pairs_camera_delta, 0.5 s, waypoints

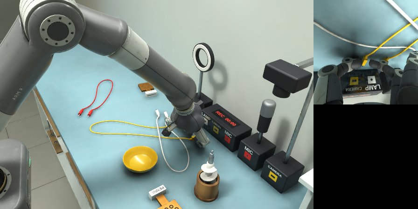R 134 115 1015, 26 59 77, -55 -56 62, 17, tips 0 -21 158, 30 122 160, 0 19 160, -30 121 161. Base. Camera 689, 0 -82 -57

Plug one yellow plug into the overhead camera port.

position x=+0 y=-32 z=-23 rotation rx=+3.9 ry=+0.8 rz=-0.4 grip=-1 thumb thumb_x=+0 thumb_y=+1 thumb_z=-1 index index_x=+0 index_y=+3 index_z=-3 middle middle_x=+0 middle_y=+0 middle_z=+0 ring ring_x=+0 ring_y=+4 ring_z=-4 | base forward=+0 left=+0 turn_left=+0.0
